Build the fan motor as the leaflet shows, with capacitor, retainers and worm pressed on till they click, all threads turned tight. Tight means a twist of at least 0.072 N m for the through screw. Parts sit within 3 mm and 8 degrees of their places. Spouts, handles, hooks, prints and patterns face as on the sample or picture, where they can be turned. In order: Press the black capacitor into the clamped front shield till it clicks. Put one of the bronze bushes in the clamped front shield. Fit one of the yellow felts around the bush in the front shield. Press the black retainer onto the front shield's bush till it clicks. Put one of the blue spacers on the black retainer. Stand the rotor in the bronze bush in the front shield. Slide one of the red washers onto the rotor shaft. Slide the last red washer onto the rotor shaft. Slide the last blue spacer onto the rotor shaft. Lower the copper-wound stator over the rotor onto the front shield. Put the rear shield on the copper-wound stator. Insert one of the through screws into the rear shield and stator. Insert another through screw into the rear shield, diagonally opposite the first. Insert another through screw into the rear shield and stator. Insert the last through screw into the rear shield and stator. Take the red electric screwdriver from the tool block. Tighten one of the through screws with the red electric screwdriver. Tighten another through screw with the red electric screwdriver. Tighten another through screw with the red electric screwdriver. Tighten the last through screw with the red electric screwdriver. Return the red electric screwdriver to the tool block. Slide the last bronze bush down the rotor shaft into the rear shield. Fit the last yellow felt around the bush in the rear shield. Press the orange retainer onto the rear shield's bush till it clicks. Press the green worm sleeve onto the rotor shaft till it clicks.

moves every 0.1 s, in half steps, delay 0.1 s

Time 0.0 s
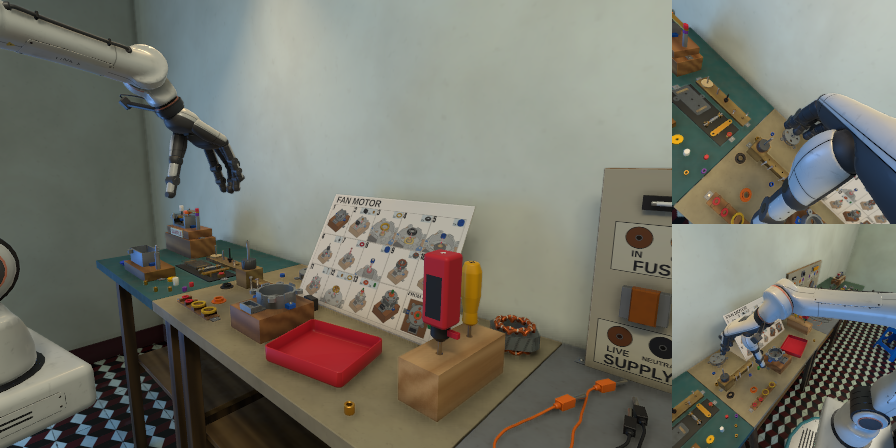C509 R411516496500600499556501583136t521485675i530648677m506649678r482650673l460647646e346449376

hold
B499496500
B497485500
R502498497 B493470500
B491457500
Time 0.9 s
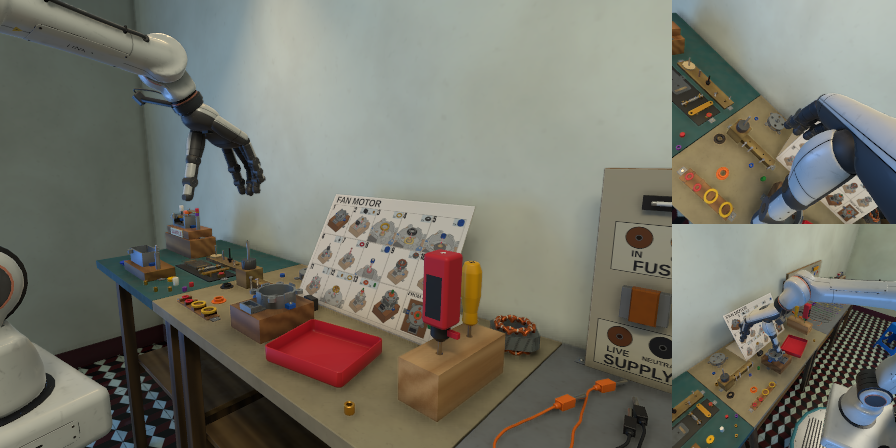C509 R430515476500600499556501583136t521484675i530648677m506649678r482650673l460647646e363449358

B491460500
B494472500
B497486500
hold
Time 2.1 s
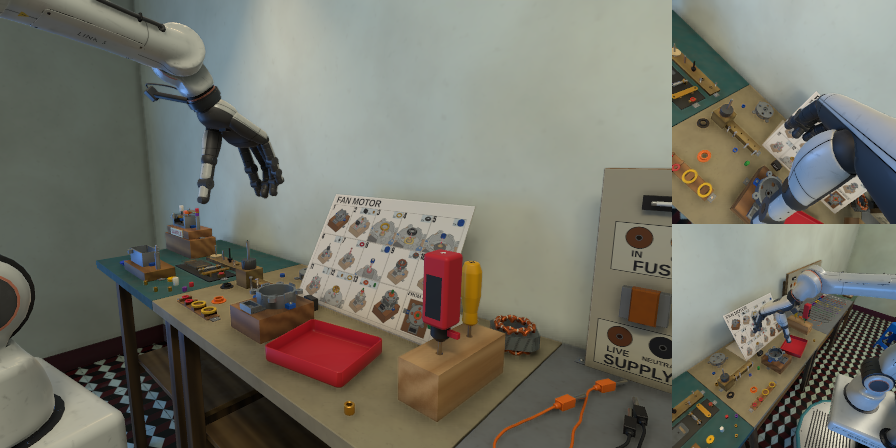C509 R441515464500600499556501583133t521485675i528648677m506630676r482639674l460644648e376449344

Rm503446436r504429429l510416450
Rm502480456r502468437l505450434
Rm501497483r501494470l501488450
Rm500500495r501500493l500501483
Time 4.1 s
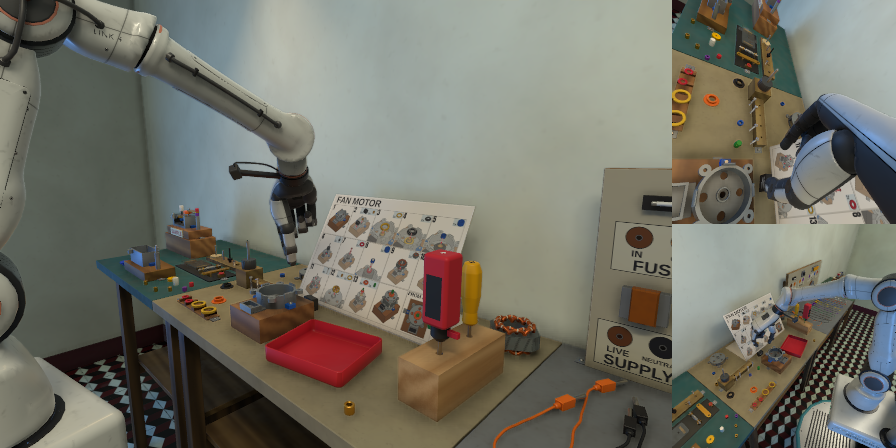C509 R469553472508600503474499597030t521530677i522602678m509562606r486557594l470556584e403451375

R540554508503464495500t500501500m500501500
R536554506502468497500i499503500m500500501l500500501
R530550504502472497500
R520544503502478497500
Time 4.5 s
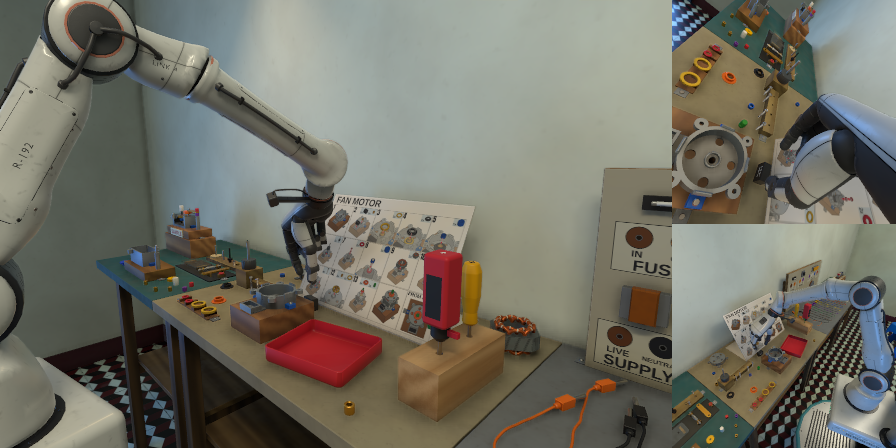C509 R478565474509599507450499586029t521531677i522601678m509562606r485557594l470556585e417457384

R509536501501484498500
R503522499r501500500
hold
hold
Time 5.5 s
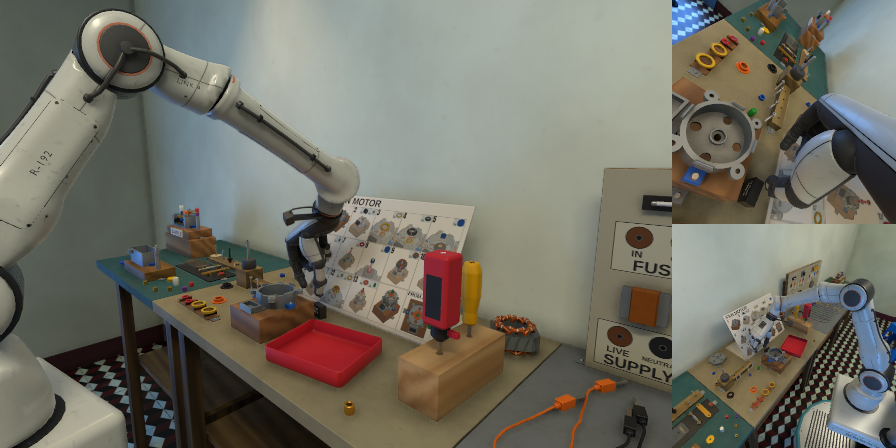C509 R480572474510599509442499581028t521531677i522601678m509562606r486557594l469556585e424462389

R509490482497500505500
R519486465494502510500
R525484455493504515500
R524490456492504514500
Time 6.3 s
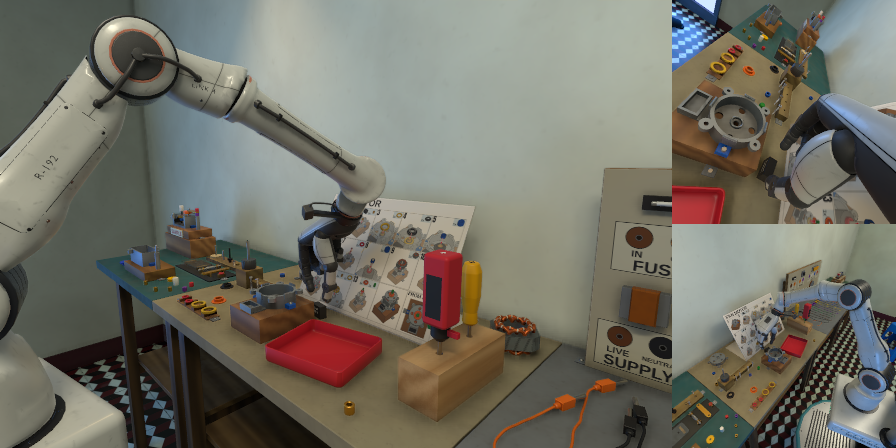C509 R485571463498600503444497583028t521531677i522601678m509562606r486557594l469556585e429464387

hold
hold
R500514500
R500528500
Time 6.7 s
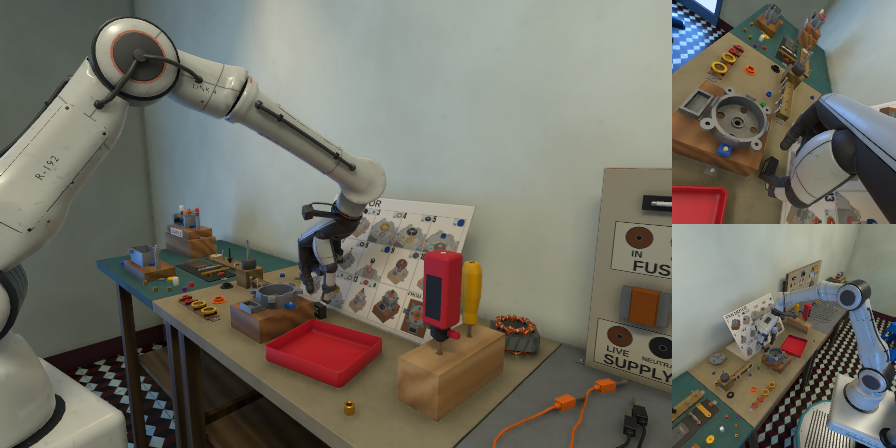C509 R485571463498600502444498583028t521531677i522601678m509562606r486557594l469556585e430465387

R500532500
R498524499
R497514498
R498504499
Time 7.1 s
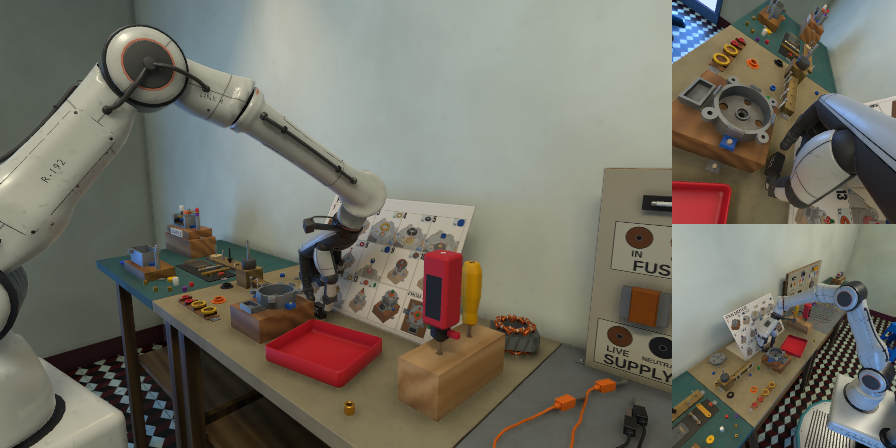C509 R485578463498600501444498583028t521531677i522601678m509562606r486557594l469556585e432467389

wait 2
Rt500503500i500498500
Rt500505500i500496500
Rt500505500i500496500
Rt500505500i500495500
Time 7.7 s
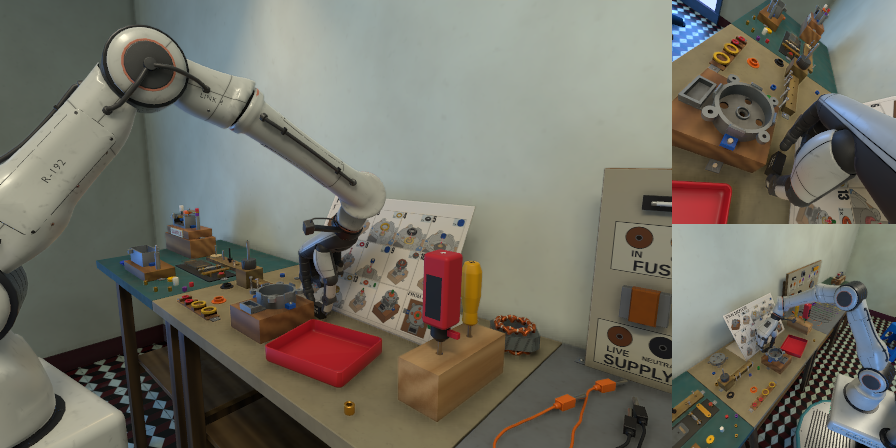C509 R485578463498600502444498583024t521535677i522599678m509562606r486557594l469556585e432467389

Rt500504500i500495500
Rt500504500
Rt500504500i500495500
Rt500501500i500499500
Rt501513496i502486496m500500497r500500497l501500498
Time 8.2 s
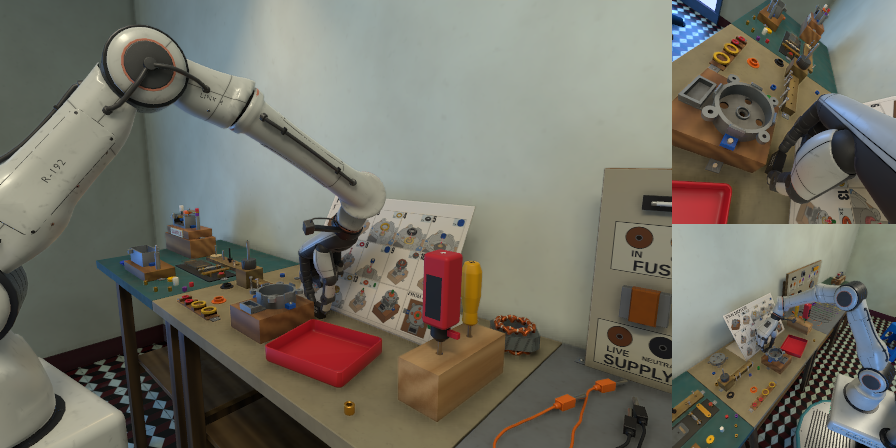C509 R485578463498600502444498583017t522539677i522594678m509562606r486557594l469556585e432467389

Rt502527491i503473491m500499495r500500496l501500496
Rt503536487i505465487r500500496
Ri505466487m500500495r500500496l501501496
Rt503535488i506465487m500500495r499500496l501501496
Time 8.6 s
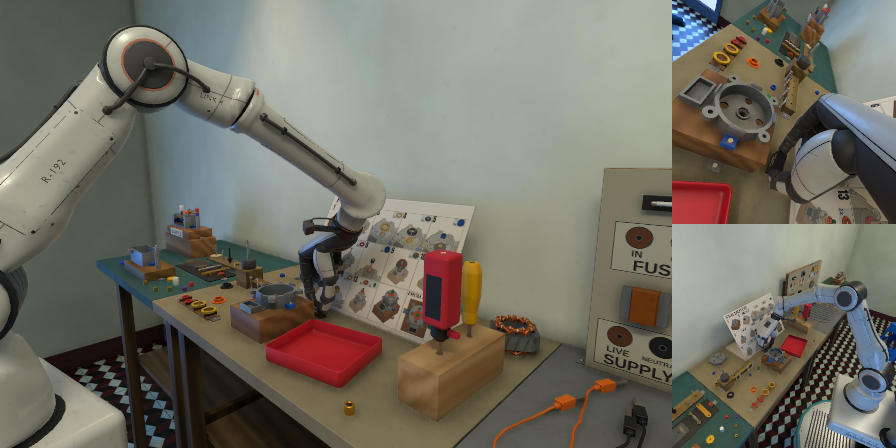C509 R485578463498600502444498583013t522542676i521592678m509561602r486557591l470556581e432467389

Rr499500496
Rm500500496r500501496l500501497
R499496497t504536487m500500496r500501496l500501497
R499484497
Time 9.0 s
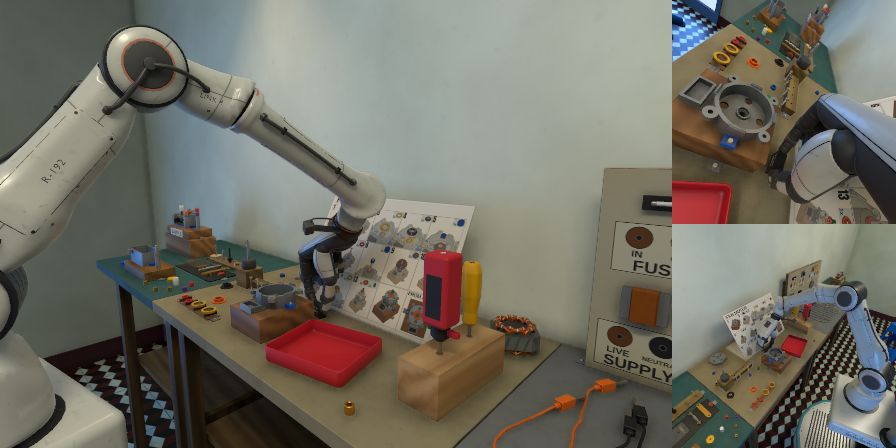C509 R485578463498600502444498583013t521541676i521592678m509561596r486557586l470557577e432467389

R498470499m500500496r500501496l500501497
R497450498500496500500
R493434496500494500500m500501497r499501497l500501498
R485418491500494500500m500502498r499502498
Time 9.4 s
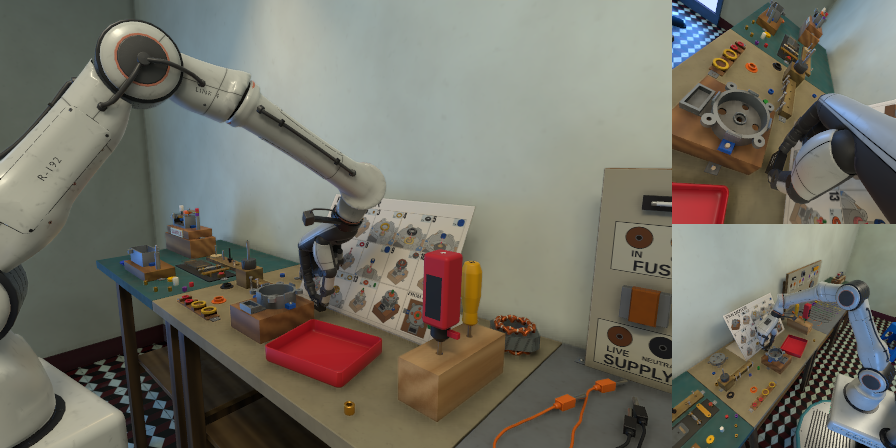C509 R485572463498600502443498582013t521542676i521592678m509561591r486558581l469559574e430465388

R472412485500492500500
R455422475500492500500
R439438462499492502500
R425464454499492502500
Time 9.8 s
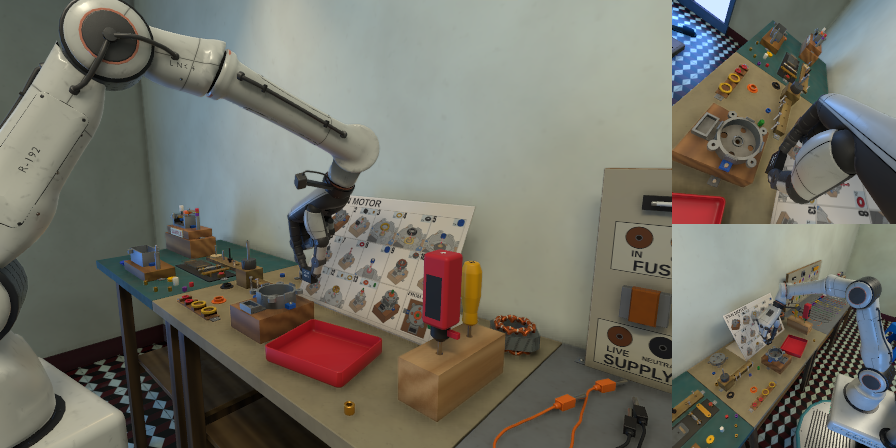C509 R479555460499600502439498579014t521542676i521592678m509563589r486560580l469559573e422459382

R419488453497492501500
R415504451496492502500
R420512451498492503500
R433524459498492503500
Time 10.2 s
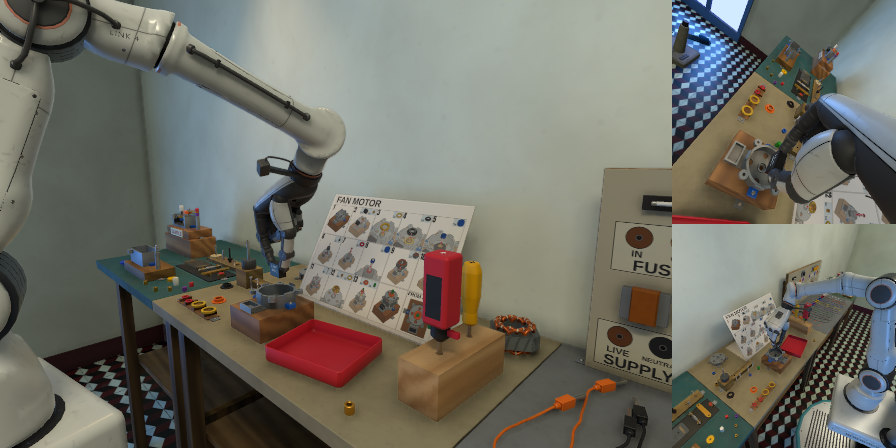C509 R462550450500600502434498575014t521542676i521592678m509563589r486560580l469559573e407451374

R449536469498494503500
R473540483499496502500
R490534494
R497524498499498502500
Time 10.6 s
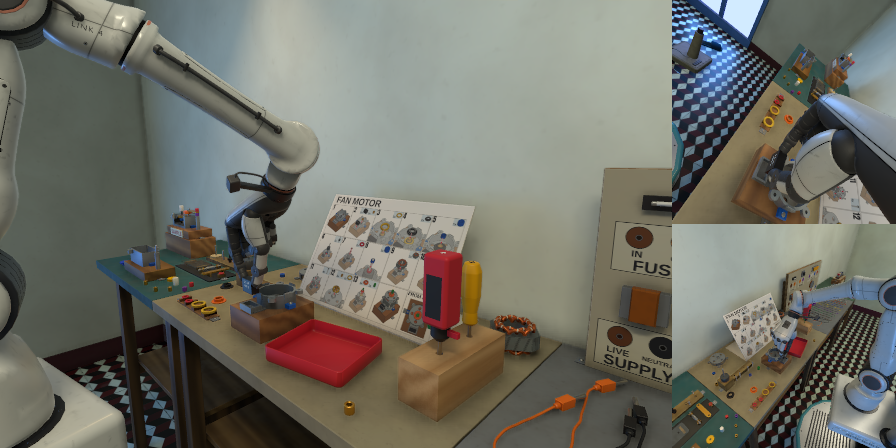C509 R451557443499600502431498572014t521542676i521592678m509563589r486560580l469559573e401449370

R498510499
hold
hold
R502502497499500502500
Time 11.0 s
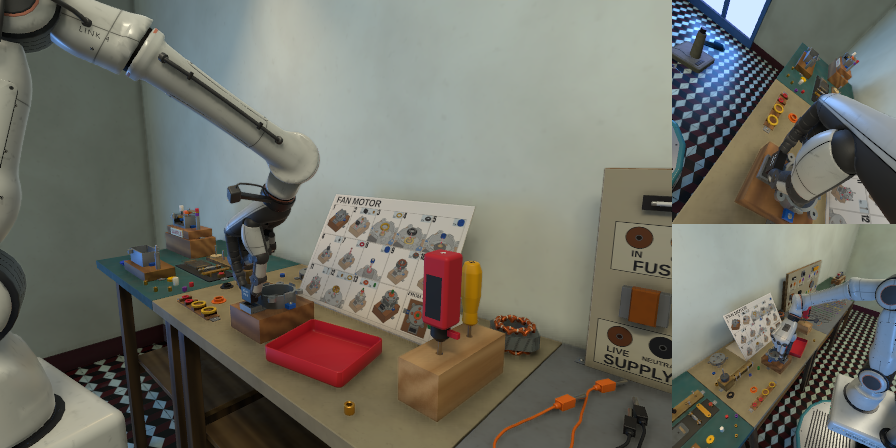C509 R450561443498600501430498572014t521542676i521592678m509563589r486560580l469559573e403450371

R502506497496498502500
R502508497
R499506497
R498508499
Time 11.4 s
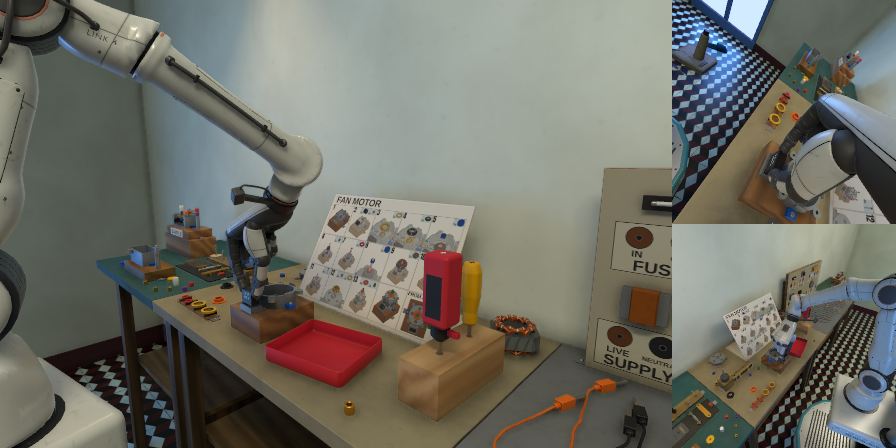C509 R451562443497600500430498571014t521542676i521592678m509563589r486560580l469559573e404450372

R498510499
R499508497
Rt503535488m500501500r500502499
hold
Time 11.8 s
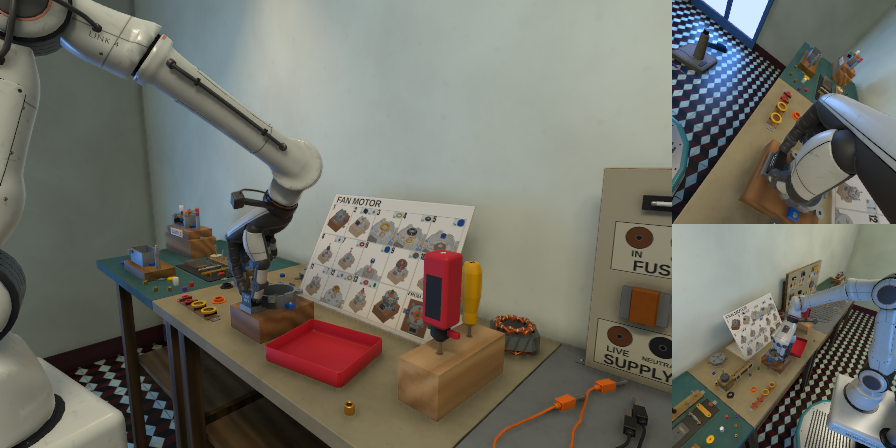C509 R451564443497600500430498571015t521542676i521592678m509564589r486561579l469559573e405450373

hold
R499508497t503537487i506463486
R499514497
R499518497
R498520496
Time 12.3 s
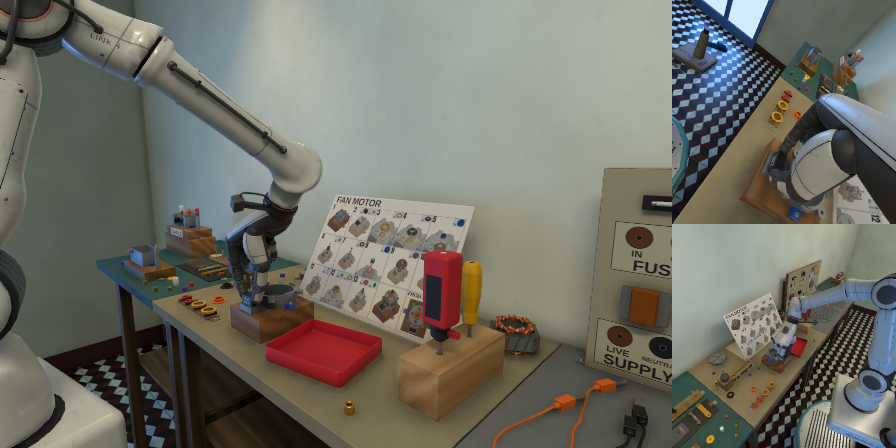C509 R451565443497600500430498571015t521542676i521592678m509564589r486561579l469559573e405451373

R498526496
R498530496t505537486
R498532496
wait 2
R499516497
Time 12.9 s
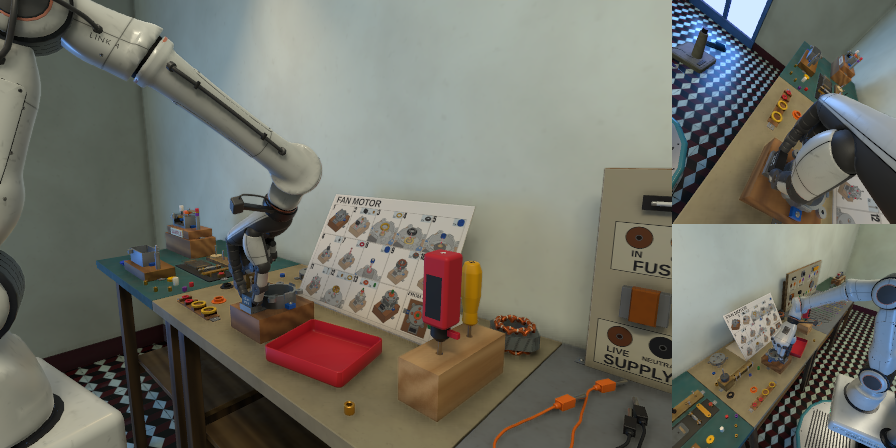C509 R451565443497600501430498571014t520542676i521592677m509564589r486561579l469559573e406451373

R500504500
R500502500
hold
hold
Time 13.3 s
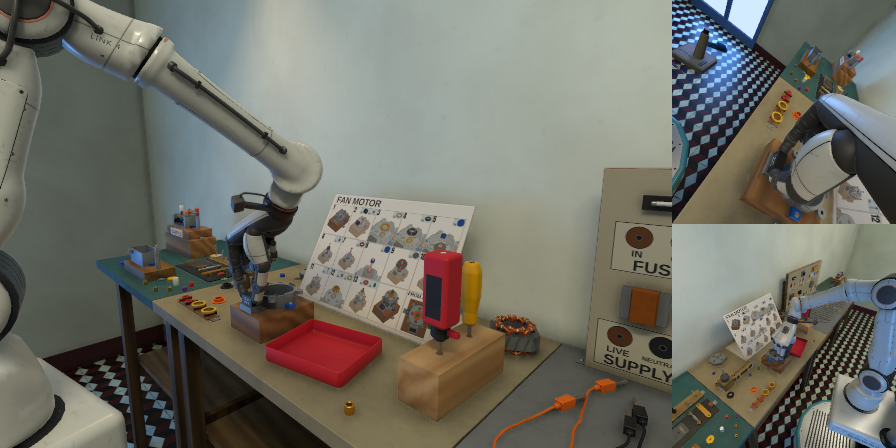C509 R451565443497600500430498571015t521542676i521592678m509564589r486561579l469559573e405451373

Rt502520495i503481495
Rt499500500i500499500
Rt500499500i500501500
Rt500499500i500501500
Rt500499500i500501500
Rt500498500i500502500
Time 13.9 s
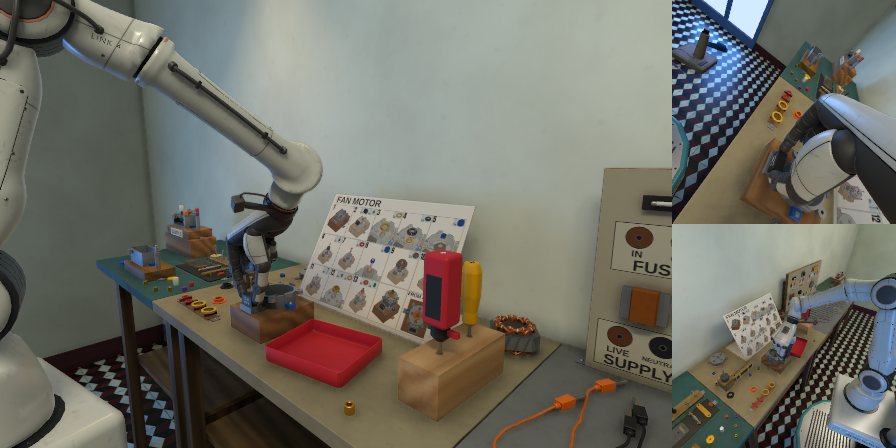C509 R451565443497600500430498571018t521540676i521595678m509564589r486561579l469559573e406451373

Rt500493500i500505500m500497504r500498505l501498503
Rt501494500i501506500m500499505l501496505
Rt501496500i500503500m500499508r500497510l501497507
Rm500500509r500499506
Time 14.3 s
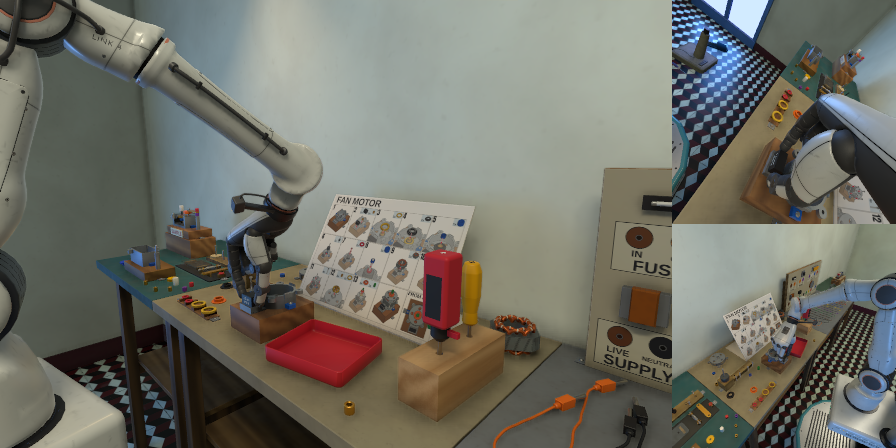C509 R451565443497600500430498571025t521534676i521599678m509562593r486559583l469557575e406451373

Ri500499500m499500509r500500505
Ri500499500m499500507r500500503l500500502
Rm500500503r500500503l500500502
Rt500501500m500500502r500500503l500500502
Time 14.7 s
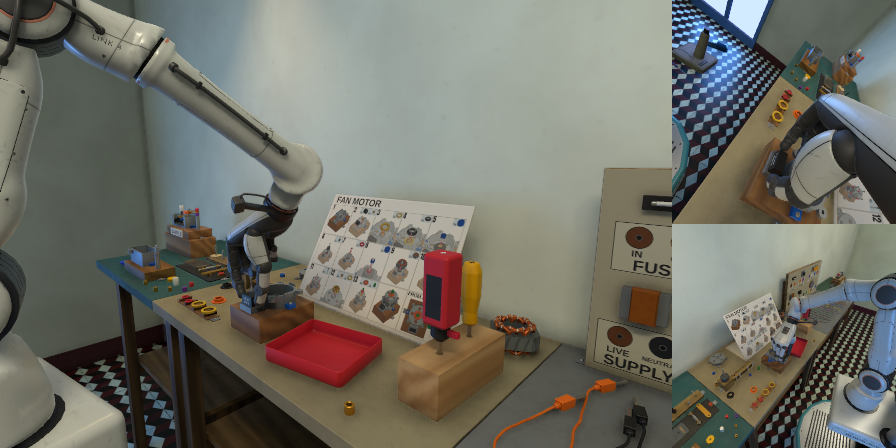C509 R451565443497600500430498571026t521533676i522600678m509562603r486558590l470556581e406451373

Rr500499502l501500503
R499490497t500504500i500495500r500499502
R499472497t500509500i500489500m500500501
R503456495500506500500t500510500i500488500
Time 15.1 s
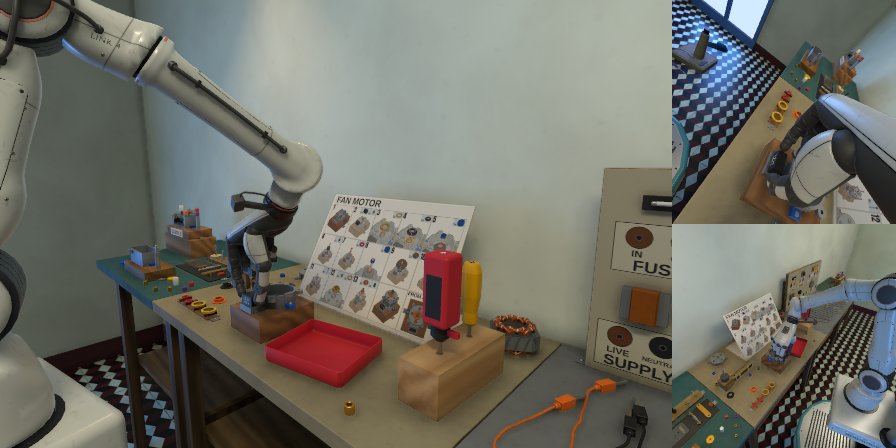C509 R451564443497600500430498571023t521536676i522598678m509562605r486557593l470555584e405451373

R511450486500514500500t500503500i500496499
R523460467500522500500t501514497i502485496m500500497r500500497l500501498
R538480446500530500500t500501500i500499500m500500501r499500500l500500501
R548498433500536500500t500501501m500500501r500500501l500500501
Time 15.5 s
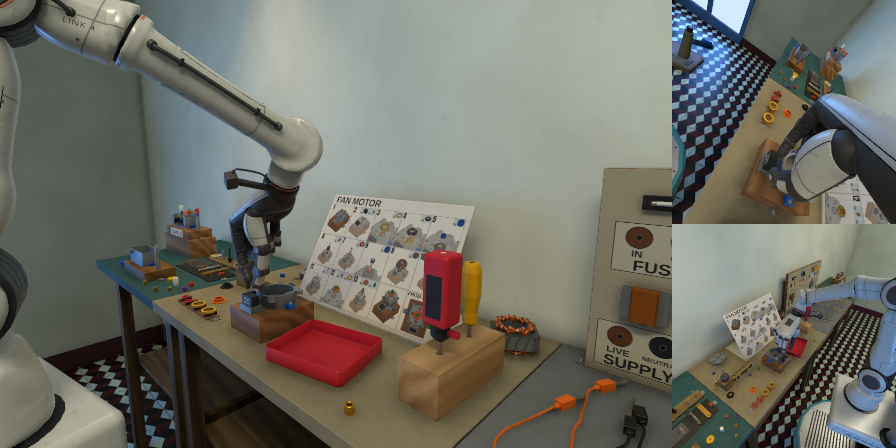C509 R454555438497600500440498580003t522548675i523583676m509562604r486557592l470556583e400449368

R553508429500536500500t500501500i500499500m500500501r500500501l501500500
R553512429501536498500t501516496i502484495m500500496r500500496l501500496
R549514432498534499500t500499500i500502500m499500500r499500500l501500500
R549514432497534498500m500500501r500500501
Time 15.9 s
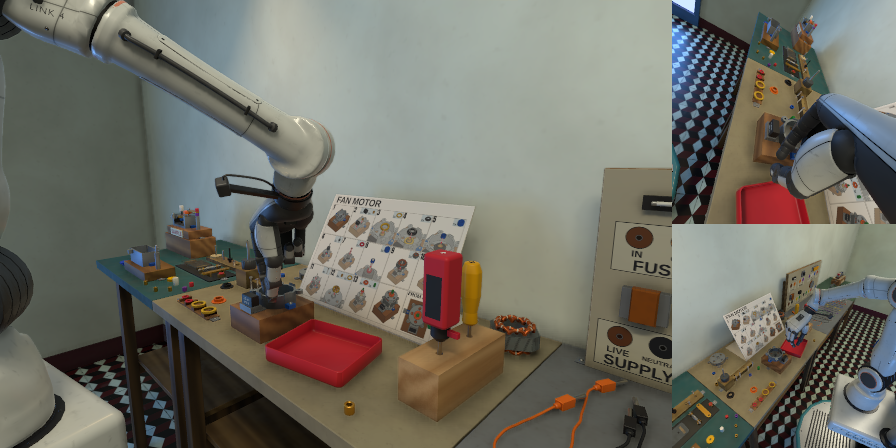C509 R466557423497600502464497593000t522555674i524576675m509562603r486557591l470556582e397448363

R551514433499534497500t499490503
R551512433499534497500l500500501
R550514430497536498500i499501501
R550514430497536498500
